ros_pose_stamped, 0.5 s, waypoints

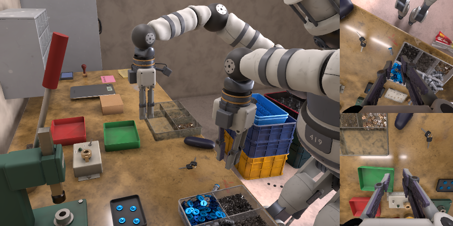R 528 -266 149, 0 0 -100, 0 100 0, 31. L 389 13 136, 0 0 -100, -44 90 0, 23. Camera 694 447 501, -30 -85 -44, -95 32 3
right_pose: {position: {x: 0.5280, y: -0.2659, z: 0.1487}, orientation: {x: 0.000, y: 1.000, z: 0.000, w: 0.000}}
right_gripper: {position: 0.0311}
left_pose: {position: {x: 0.3888, y: 0.0134, z: 0.1360}, orientation: {x: 0.227, y: -0.974, z: 0.000, w: 0.000}}
left_gripper: {position: 0.0227}

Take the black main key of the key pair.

right_pose: {position: {x: 0.4176, y: -0.1344, z: 0.0570}, orientation: {x: -0.004, y: 1.000, z: 0.001, w: 0.002}}
left_pose: {position: {x: 0.3854, y: -0.0150, z: 0.0657}, orientation: {x: 0.327, y: -0.945, z: -0.002, w: -0.001}}
